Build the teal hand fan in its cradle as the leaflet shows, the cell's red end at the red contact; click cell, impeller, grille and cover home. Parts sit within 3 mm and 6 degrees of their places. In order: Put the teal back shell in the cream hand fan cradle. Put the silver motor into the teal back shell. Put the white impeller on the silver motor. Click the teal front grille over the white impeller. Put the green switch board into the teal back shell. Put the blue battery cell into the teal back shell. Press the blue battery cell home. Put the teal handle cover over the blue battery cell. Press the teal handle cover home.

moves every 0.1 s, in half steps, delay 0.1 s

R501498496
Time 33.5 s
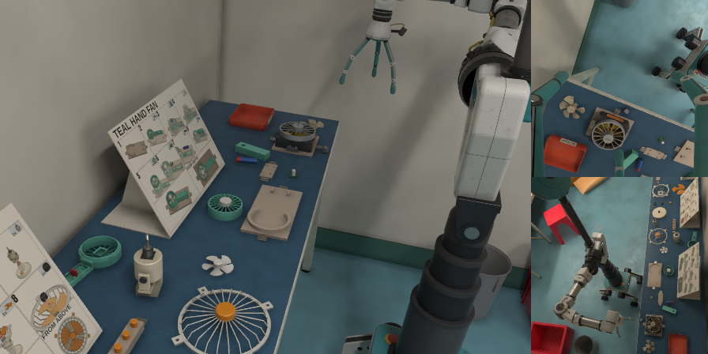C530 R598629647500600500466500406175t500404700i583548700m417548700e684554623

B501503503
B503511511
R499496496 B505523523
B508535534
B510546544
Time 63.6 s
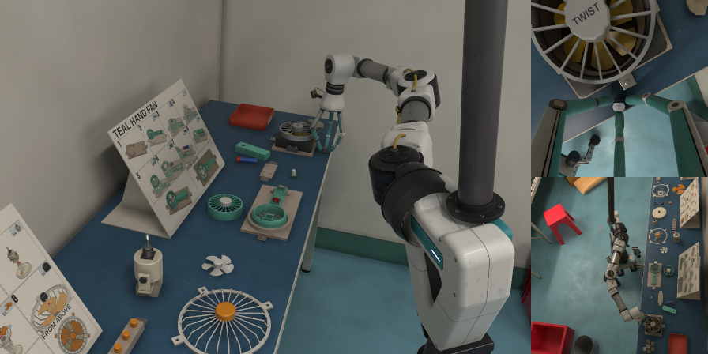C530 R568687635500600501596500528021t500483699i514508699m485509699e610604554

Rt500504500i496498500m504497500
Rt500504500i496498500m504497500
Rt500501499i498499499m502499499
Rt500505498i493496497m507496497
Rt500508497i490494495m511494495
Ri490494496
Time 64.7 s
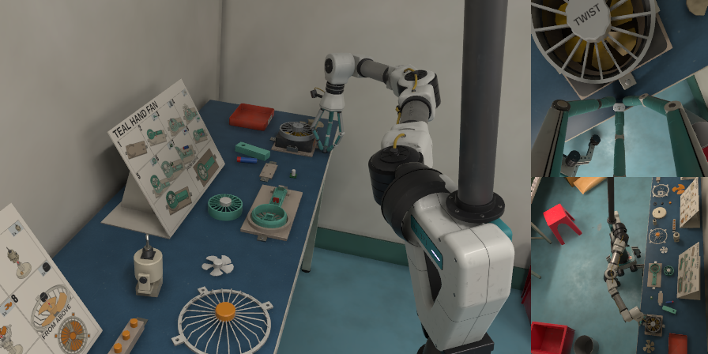C530 R567686634500600501596500528013t500486699i511506699m489507699e610604554

R467440416500488500500
R456446390500486500500
R448454373500484500500
R445464364499482502500
R443470362498482501500e534476474
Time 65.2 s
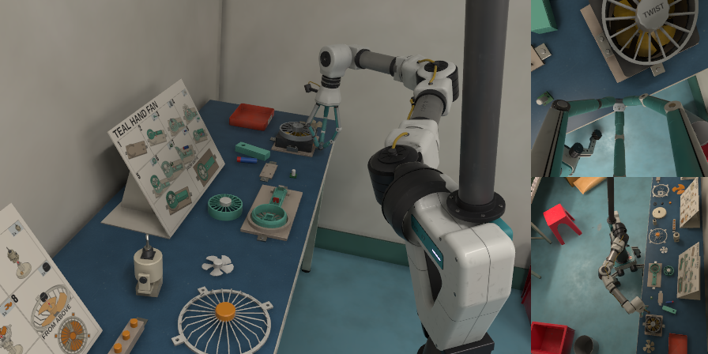C530 R560676617500600501593499536013t500486699i511506699m489507699e618595548

R444476360498482501500e527482478
R442480359498482501500e517486484
R442484359498480499500e511486489
R442486359498480499500e504488493
R442488359498480499500
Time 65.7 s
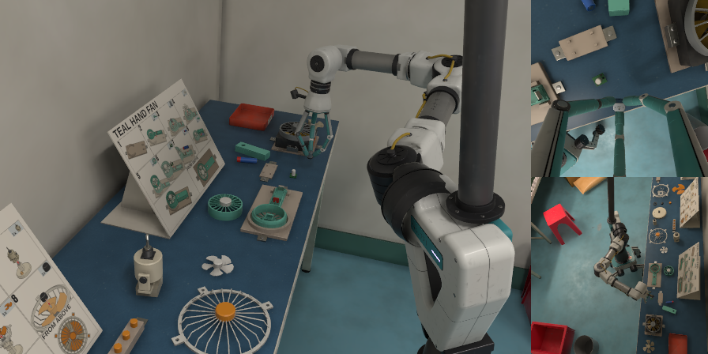C530 R549672591500600502588499547013t500486699i511506699m489507699e625590543

R442490359498482501500
R442492359498482501500
R442494359498482501500
R444496360498482499500e468498518
R442498359498482499500
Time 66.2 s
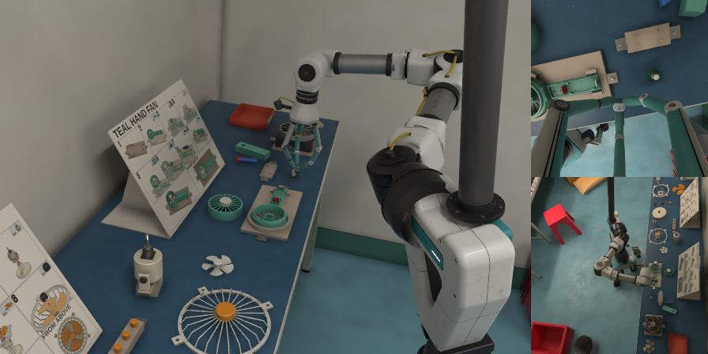C530 R537671564500600501582499558013t500486699i511506699m489507699e624586542

R442500359498480501500
R443502362498480501500m509494497
R444504360498480501500
R443508362500482500500
R448514373500484500500e412518540
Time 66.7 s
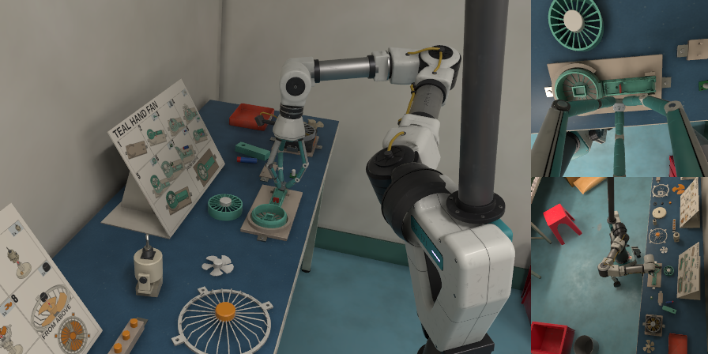C530 R525671538500600501573499568013t500486699i511506699m489506699e615585546

R455522392500486500500
R471536425498490501500
R485546456
R495538480
hold
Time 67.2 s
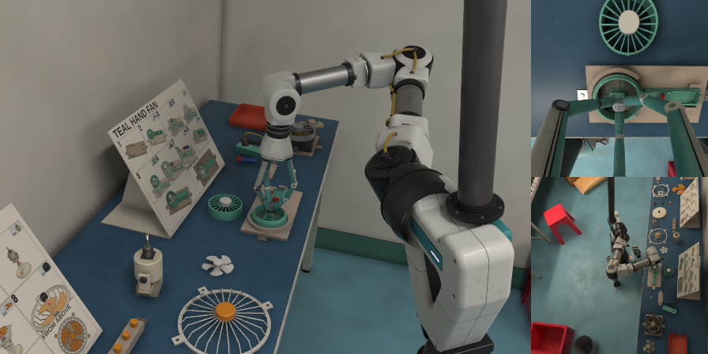C530 R518678521500600501568499573013t500486699i511506699m489506699e600588552

hold
R502502499
hold
hold
R502500501
